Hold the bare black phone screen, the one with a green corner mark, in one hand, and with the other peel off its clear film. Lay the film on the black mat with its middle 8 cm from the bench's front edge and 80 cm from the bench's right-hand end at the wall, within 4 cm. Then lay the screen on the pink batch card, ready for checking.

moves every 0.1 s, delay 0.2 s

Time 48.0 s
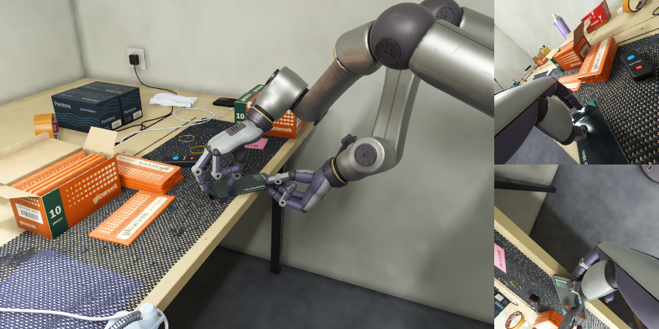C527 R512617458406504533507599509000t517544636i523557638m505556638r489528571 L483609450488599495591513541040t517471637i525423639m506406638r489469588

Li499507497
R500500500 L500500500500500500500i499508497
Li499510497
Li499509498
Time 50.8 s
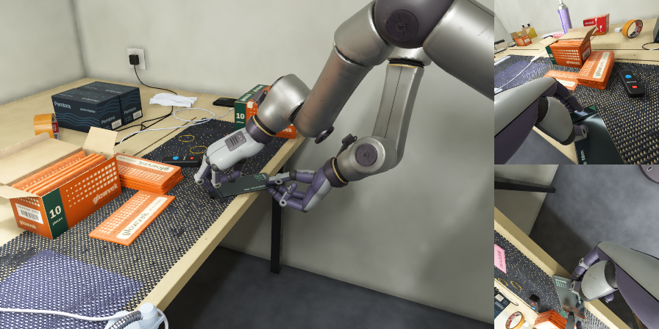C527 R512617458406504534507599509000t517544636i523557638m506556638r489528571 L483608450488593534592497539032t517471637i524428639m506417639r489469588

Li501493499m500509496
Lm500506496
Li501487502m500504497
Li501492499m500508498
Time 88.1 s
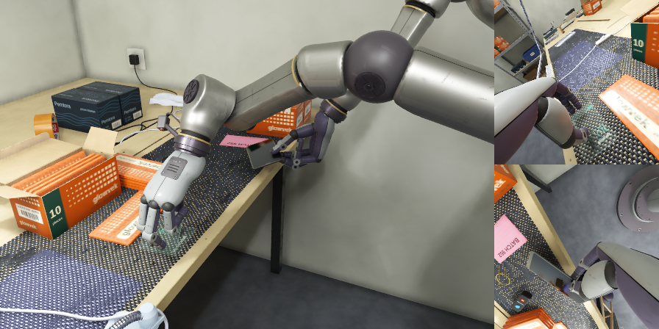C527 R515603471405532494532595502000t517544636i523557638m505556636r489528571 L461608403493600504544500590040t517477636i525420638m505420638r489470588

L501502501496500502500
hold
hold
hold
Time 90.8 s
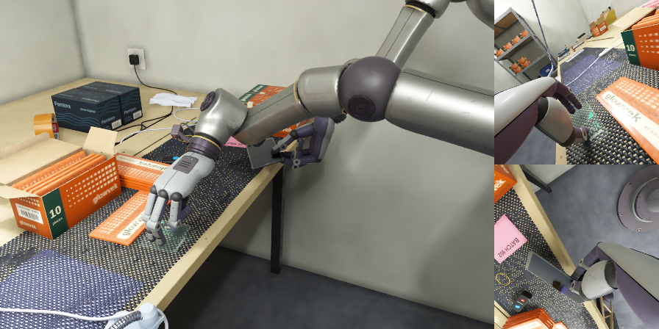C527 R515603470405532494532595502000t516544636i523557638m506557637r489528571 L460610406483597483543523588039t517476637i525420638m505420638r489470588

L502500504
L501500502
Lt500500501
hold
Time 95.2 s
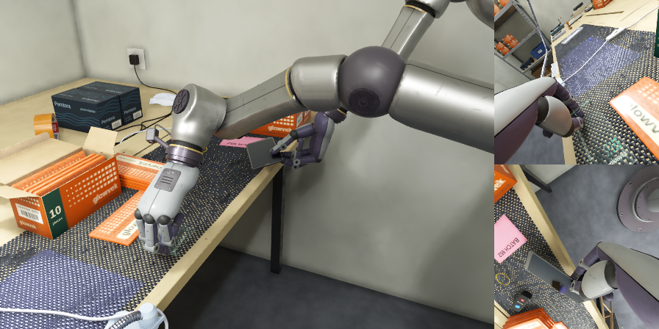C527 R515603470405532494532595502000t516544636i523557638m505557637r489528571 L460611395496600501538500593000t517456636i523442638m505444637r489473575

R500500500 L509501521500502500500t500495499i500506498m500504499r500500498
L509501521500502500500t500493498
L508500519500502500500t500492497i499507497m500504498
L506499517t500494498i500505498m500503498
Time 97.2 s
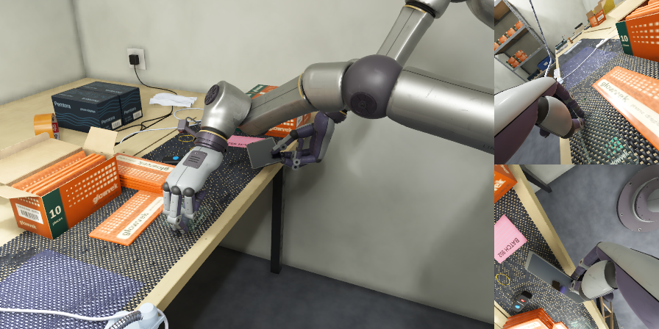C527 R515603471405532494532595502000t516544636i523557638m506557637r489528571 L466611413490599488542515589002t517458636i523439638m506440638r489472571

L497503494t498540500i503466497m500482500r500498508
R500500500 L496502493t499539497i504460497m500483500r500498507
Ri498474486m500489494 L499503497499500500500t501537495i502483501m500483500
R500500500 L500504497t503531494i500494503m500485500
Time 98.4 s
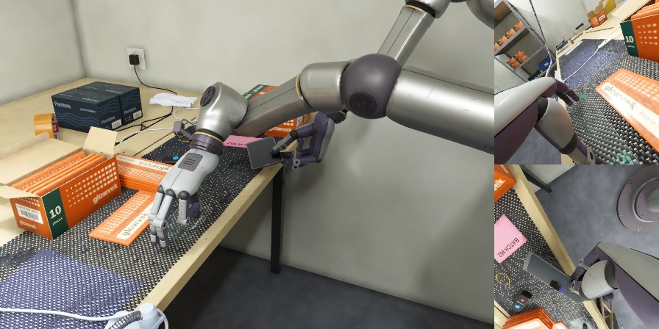C527 R515603470405532494532595502000t516544636i523557638m506557637r489528571 L464610409490599488542515590101t517514634i527396638m506397638r489469588

L499503497t500493501i500500499m500499500r500500501
L498503496t500493501i500498500m500498500r500500501
L498503496
L499503496
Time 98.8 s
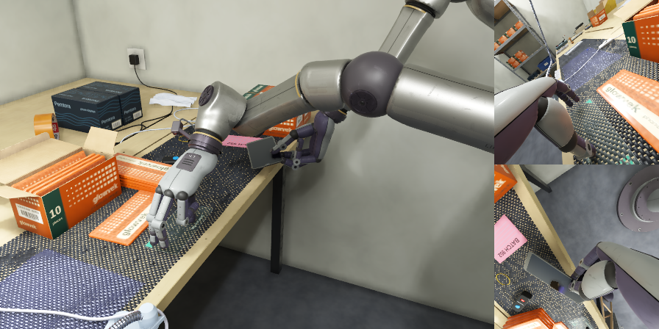C527 R515603471405532494532595502000t516544636i523557638m505557637r489528571 L464610407491599488542515590086t517502637i527399638m505399638r489470587

L499502496t500496500
L499502496
L499502497t500496500
L499502496
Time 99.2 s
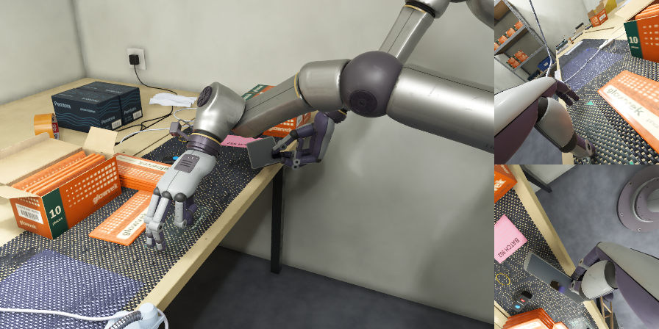C527 R515603471405532494532595502000t516544636i523557638m506557637r489528571 L463610406491599488542515590089t517501637i527396638m506396638r489470588

L498502496
hold
Lt500499501
hold
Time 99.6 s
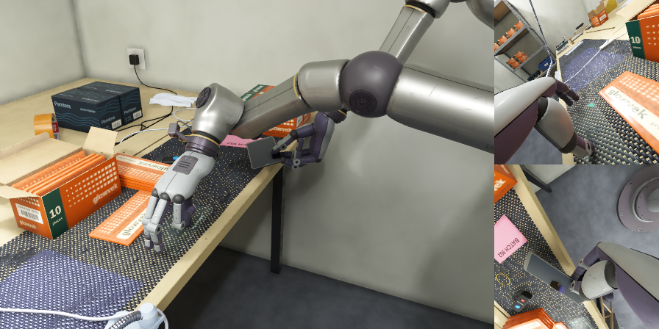C527 R515603471405532494532595502000t516544636i523557638m506557637r489528571 L463610405490599488542515590087t517499637i527396638m506396638r489470588

hold
L501500500
L501498500t500500499
L500494500
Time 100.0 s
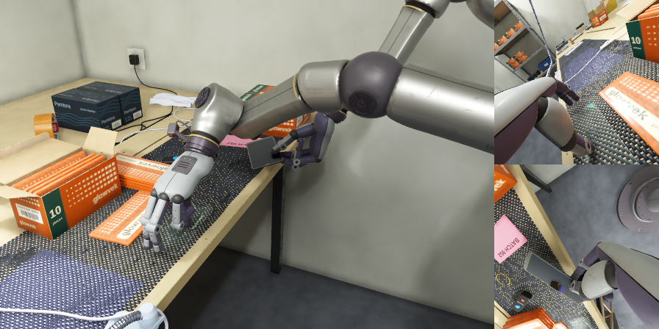C527 R515603471405532494532595502000t516544636i523557638m505557637r489528571 L462610405490599488542515590087t516499637i527396638m506396638r489470588

L500489500t500502500
L502484499t500502500
L504479497501501500500
L510471494502503499500
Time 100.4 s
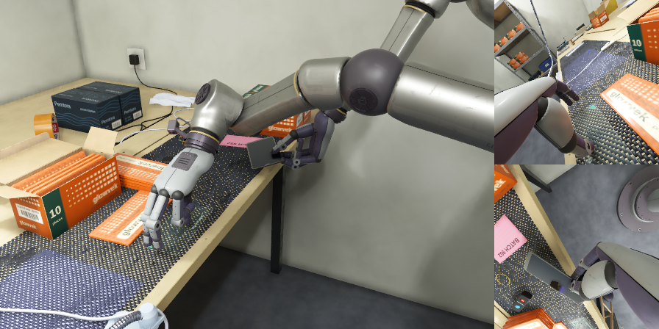C527 R515603471405532494532595502000t516544636i523557638m506557637r489528571 L463607405490599487542516590087t517500637i527396638m506396638r489470588

L516466490503505499500
L521464486505508498500
L524466484506510497500
L525468483506510497500
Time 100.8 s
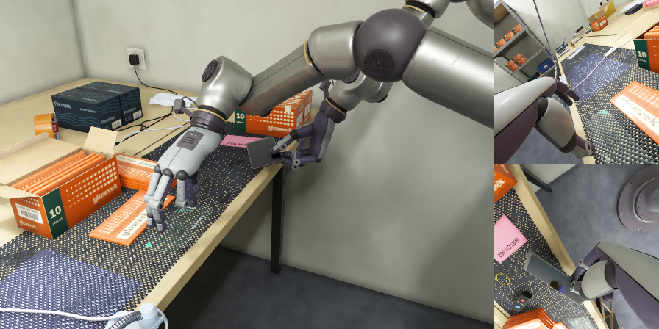C527 R515603471405532494532595502000t516544636i523557638m505557637r489528571 L467595402490599490546513588088t516501637i527396638m506396638r489470588

L524470483506510497500
L519476487505508497500
L513484491504505498500
L507492495502503499500
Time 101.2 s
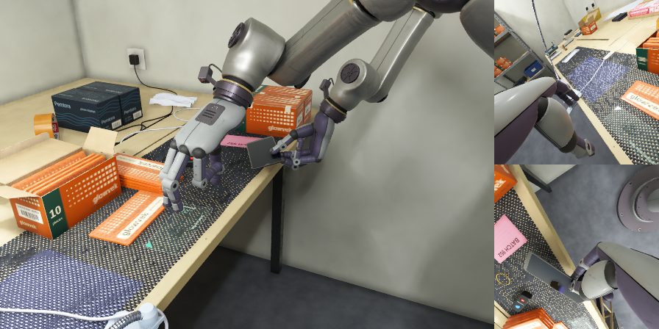C527 R515603471405532494532595502000t516544636i523557638m505557637r489528571 L478581396493600501559504580088t516501637i527396638m505396638r489470588

hold
hold
hold
R500504500
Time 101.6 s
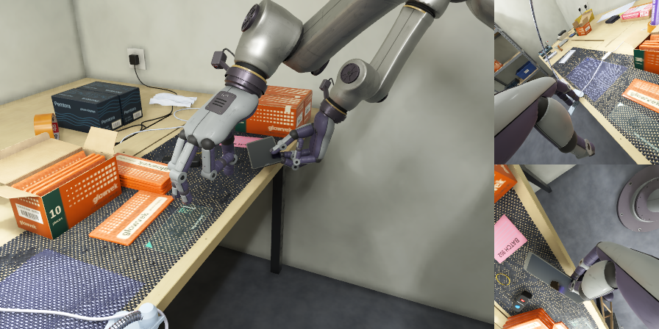C527 R515603471405532494532595502000t516544636i523557638m506557637r489528571 L482577393494600505564500577088t516501637i527396638m505396638r489470588

R500510500500499499500
R500515500
R500518501500499498500
R501521501500498498500
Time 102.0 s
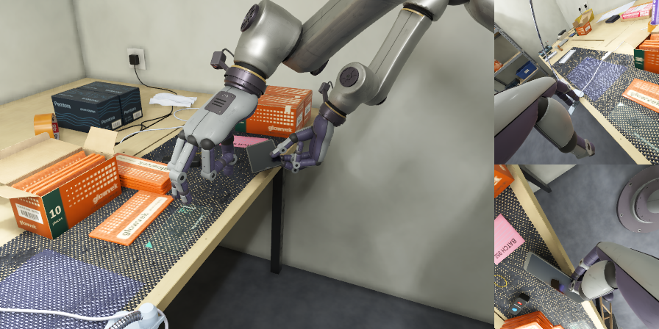C527 R515606470406533493533594503000t516544636i523557638m506557637r489528571 L481577393494600505564500577088t516501637i527396638m505396638r489470588

R500521501500498498500
R500515500
R500508500500499499500
R501506500
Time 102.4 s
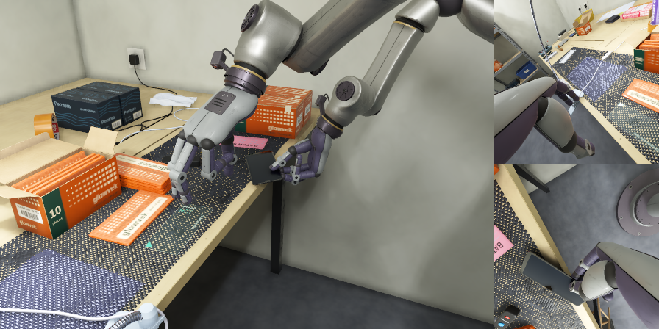C527 R515615471407535491535594503000t516544636i523557638m505558637r489528571 L481577393494600505564500577088t516501637i527396638m506396638r489470588

R500504500
Rt509537481m500487492
hold
hold
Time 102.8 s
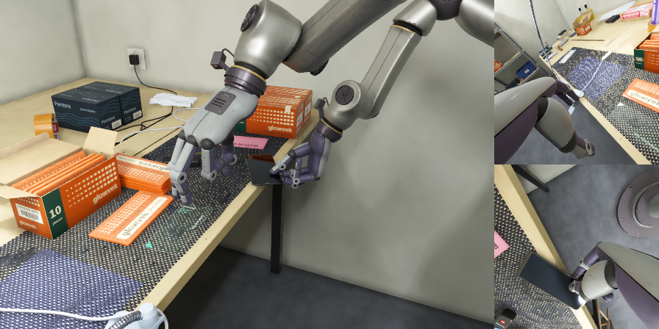C527 R515616471407536490535593503000t516544636i523557638m505558638r489528571 L481577393495600505564500577088t516501637i527396638m505396638r489470588

Rt505520492i499486494m500493496
Rt499500500i500501500m500500501
Rt500499500m500501500
Rt500499500i500501500m500501500
Rt501499500i500501500m500502499
Rt501498499i500502499m500502499
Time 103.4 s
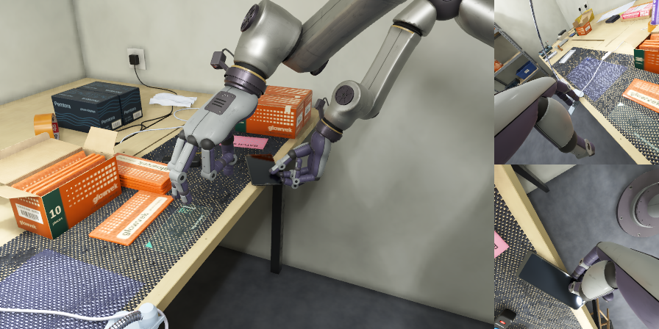C527 R515617471407536490536593503000t516543637i523559638m506559639r489528571 L481577393495600505564500577088t516501637i527396638m505396638r489470588

Rt501492500i501513501m500508499r500500507
Rt500486500i501514500m500512500r500501510
Rt500490500i501509499r500502510
Rm500505500r500502510
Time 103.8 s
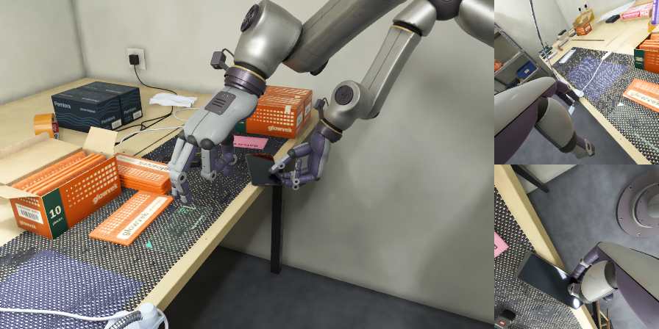C527 R515617471407536490536593503008t517539636i524564638m506563638r489528572 L481577393495600505564500577088t516501637i527396638m506396638r489470588

Rr500502507
Rr500501505
hold
R501500500t500501500
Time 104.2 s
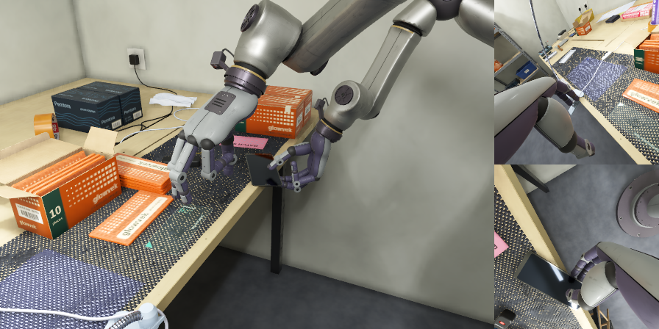C527 R515617471407536490536593504027t517530636i524573638m505573638r489529584 L481577393495600505564500577088t516501637i527396638m506396638r489470588

R502501499500501500500
R502501498500503501500
R503500495500506503500
R505500491500510504500
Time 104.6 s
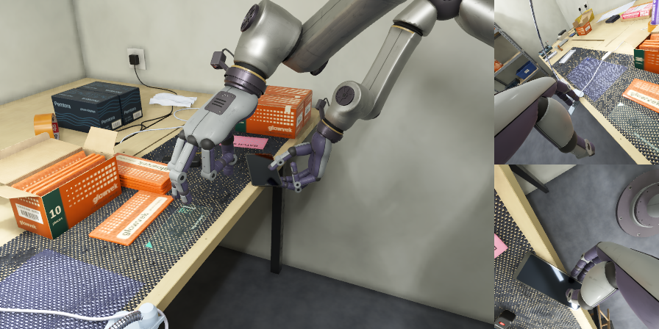C527 R516617470407536491536593503026t517530636i524573637m506573638r489530587 L481577393495600505564500577088t516501637i527396638m505396638r489470588

R506501487500513504500
R505502485500516505500
R503502484500517505500
R502501484501517504500
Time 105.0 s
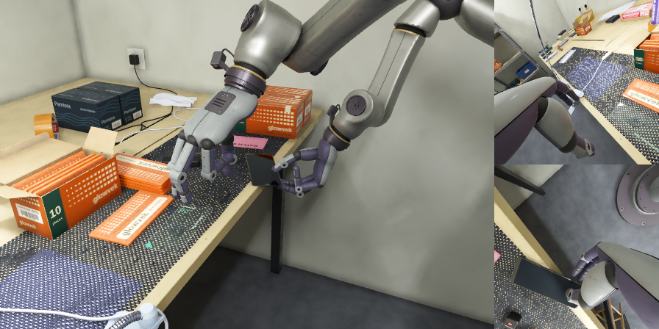C527 R518617467405530507530595498026t517531636i524573637m506573638r489530587 L481577393495600504564500577088t516501637i527396638m505396638r489470588

R501500484501518504500
R499501484501518503500
R496501486501518503500
R494501487502518503500
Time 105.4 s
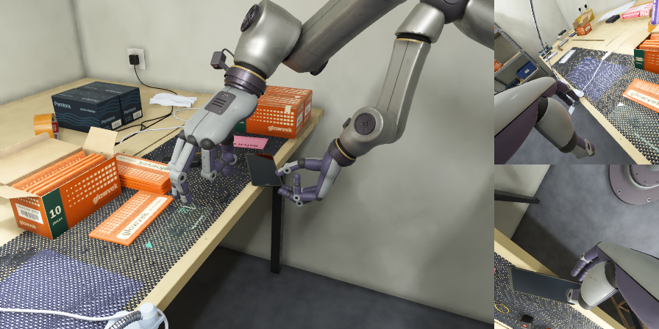C527 R519617461408524532522597492026t517531636i524573637m505573638r489530587 L481577393495600504563500577088t516501637i527396638m505396638r489470588

R493500488502518503500
R492500490501518502500
R491500491501519502500
R491501492501519502500
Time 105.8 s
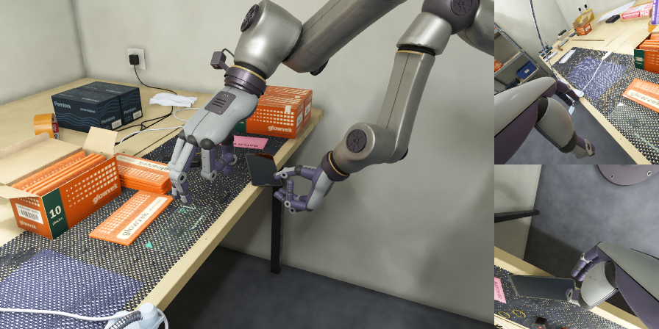C527 R517617457420519556515598489026t517531636i524573637m505573638r489530588 L481577393494600504564500577088t516501637i527396638m505396638r489470588

R491501494502519502500
R491500496502518501500
R491500496501518501500
R492500498501518501500
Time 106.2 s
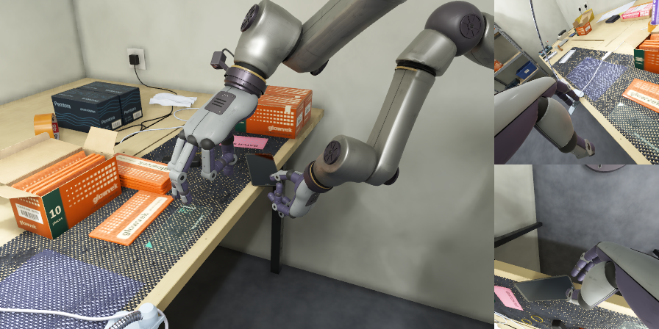C527 R514617455439515577509599488026t517531636i524573637m506573638r489530588 L481577393494600504564500577088t516501637i527396638m506396638r489470588

R493501499501518501500
R494500499500516500500
R495500499500513500500
R497500500500509501500
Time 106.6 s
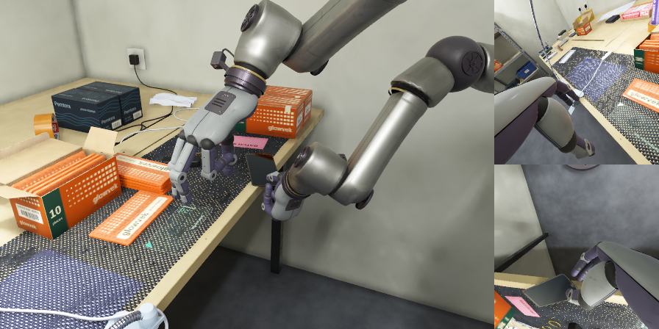C527 R512617455461514591505599487026t517531636i524573637m506573638r489530588 L481577393494600505564500577088t516501637i527396638m506396638r489470588

R498500501500505501500
hold
hold
hold
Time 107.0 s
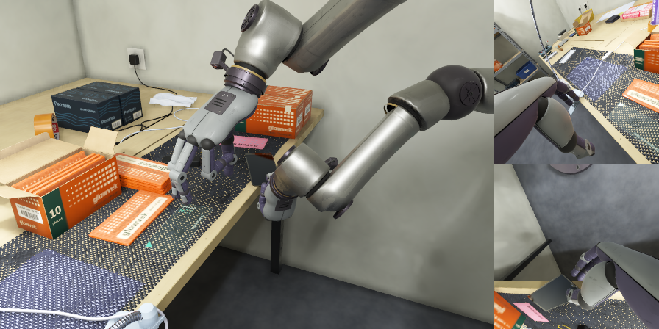C527 R511617455472514595503599486026t517531636i524573637m505573638r489530588 L481577393494600505564500577088t516501637i527396638m505396638r489470588

hold
R500500503t500501500i500499500m500497500
R501501507t500503500i500497500m500495500
R501501509m500495500
R500501508t500503500i500497500m500495500
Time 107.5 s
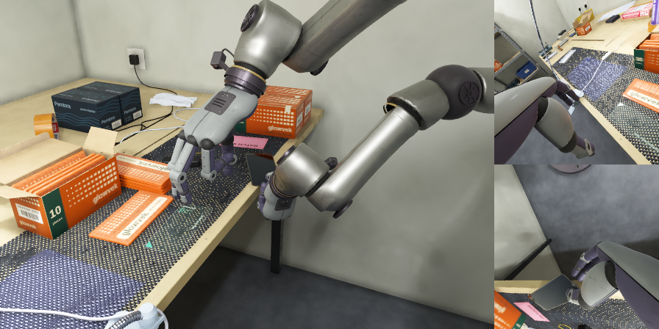C527 R511617456472514595503599486025t517531636i524572637m505571638r489530588 L481577393495600505564500577088t516501637i527396638m506396638r489470588

R500501505t500503500i500497500m500495500
Ri500497500m500495500
Rt500503500i500497500m500495500
Ri500497500m500495500
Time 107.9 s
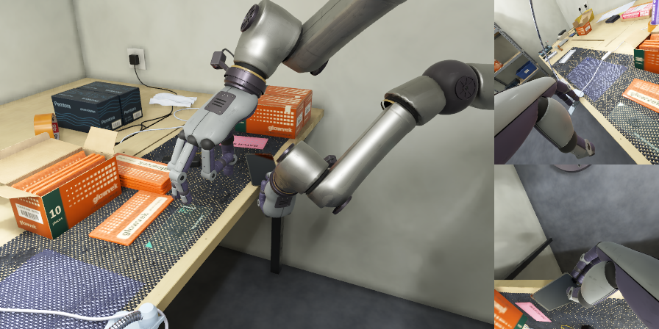C527 R511618459472514595503599486015t517535636i524568637m506565638r489530588 L481577393495600505564500577088t516501637i527396638m506396638r489470588

Rt500503500i500496500m500495500
Rt499503500m500495500
Ri500496500
Rt500503500i500496500
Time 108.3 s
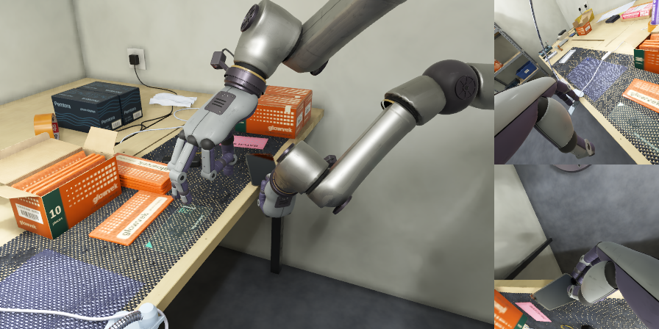C527 R511618459472514595503599486007t517538636i524564637m506558638r489530588 L481577393495600505564500577088t516501637i527396638m505396638r489470588

Rt500501501
Rt500499500i500496500
Ri500496500
Rt501508498i500498499m500496498
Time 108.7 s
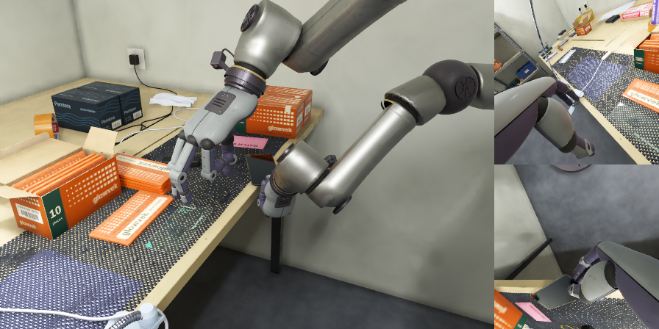C527 R511618458472514595503599486003t516540637i523560637m505557638r489530588 L481577393495600505564500577088t516501637i527396638m506396638r489470588

Rt502523492i499492496m500489494r500499496
R500498500t504535484i499486493m500482489r500498495
R500497500t504536482i499482491m500480488r500499495
Rr500499495
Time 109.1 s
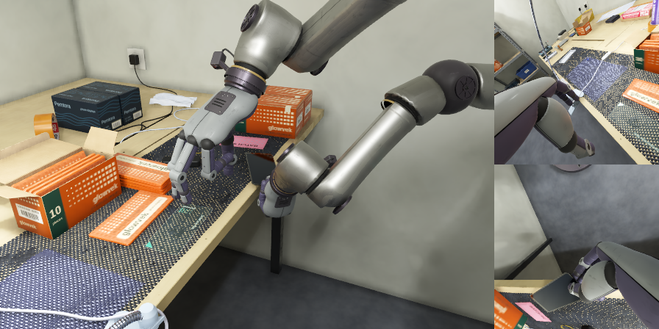C527 R511618459472514595503599486000t517543636i523557637m506556638r489530585 L481577393495600505564500577088t516501637i527396638m506396638r489470588

Rm500481488r500499495
Rr500499495
Rr500499495
R500499500r500499495
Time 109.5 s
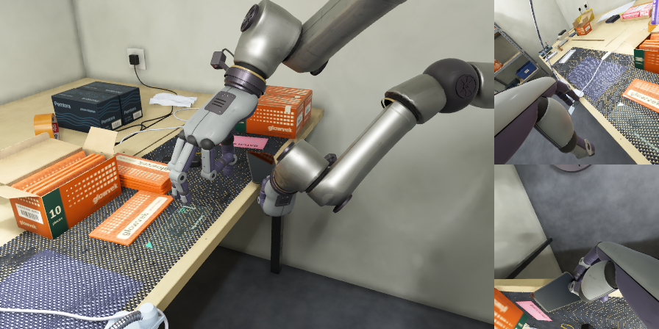C527 R511617458472514595503599486000t517544636i523558637m506555638r489528580 L481577393495600505564500577088t516501637i527396638m506396638r489470588

R500493500r500500495
R500486500
R500480501r500501497
R500477502500498500500
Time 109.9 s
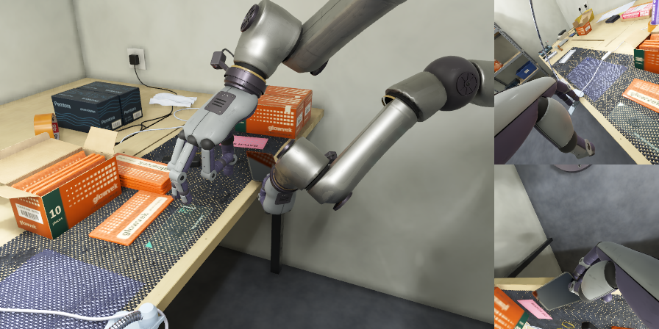C527 R511616459472514595503599487000t517544636i523558637m506555638r489527573 L481577393495600505564500577088t516501637i527396638m506396638r489470588

R501475505500495500500
R501476508501493500500
R502479512501491500500
R503485512500490499500
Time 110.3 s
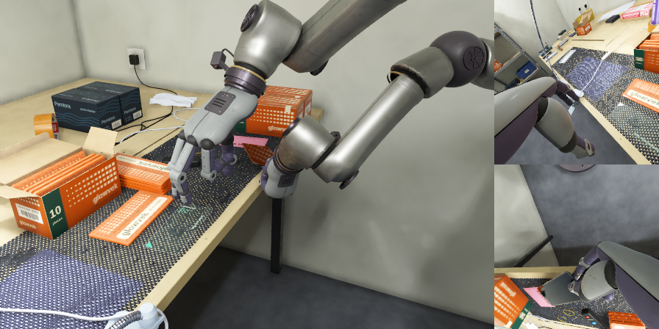C527 R511605460467514593504599487000t518543636i523558637m506554637r489528571 L481577393495600505564500577088t516501637i527396638m506396638r489470588

R502489510500491499500
R501492507500493500500
R501496505500496500500
hold
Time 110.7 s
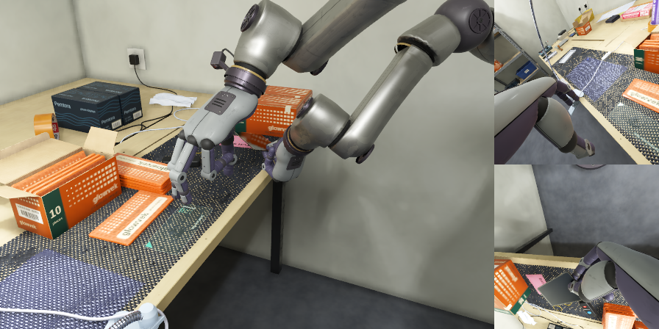C527 R511598464454513588506599488000t518543636i523558637m506554637r489528571 L481577393495600505564500577088t516501637i527396638m505396638r489470588

hold
Rt502535482i498481491m500483489
R500500500
R500498506499497499500
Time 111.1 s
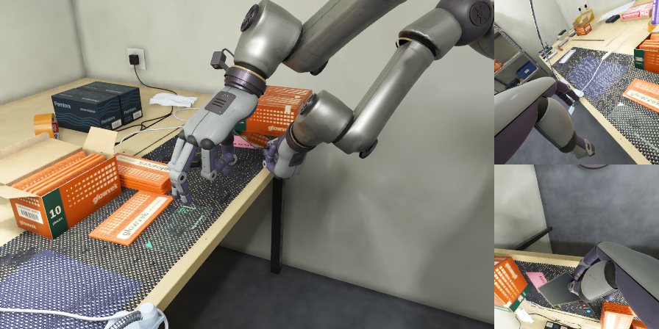C527 R511598465452514587506599488000t518543636i523558637m506554637r489528571 L481577393495600505564500577088t516501637i527396638m505396638r489470588

R501496515497493498500
R501493524495490496500
R501492529494487495500
R500491531494486495500
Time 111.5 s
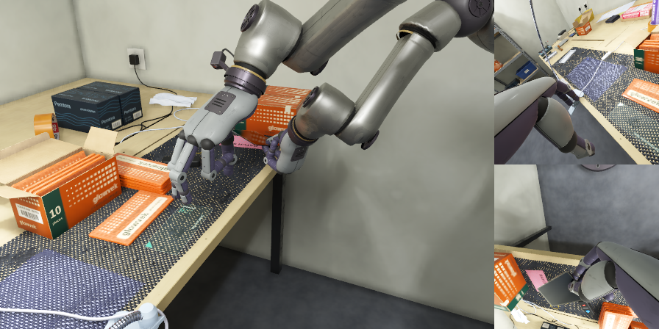C527 R511597469447517583510598485000t518543636i523558637m505554637r489528571 L481577393495600505564500577088t516501637i527396638m505396638r489470588

R500491531494486495500
R500491531494486495500
R500492532495486495500
R500494533496486495500
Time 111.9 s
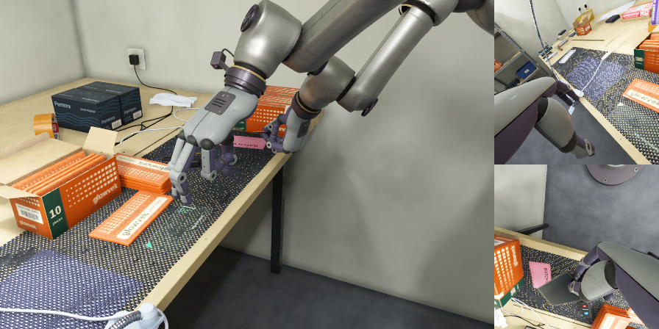C527 R510594480434528570520596480000t518543636i523558637m505554637r489528571 L481577393495600505564500577088t516501637i527396638m505396638r489470588

R499496533496486496500t501535482
R498497533497485496500
R498499533498484496500
R497499534499484496500
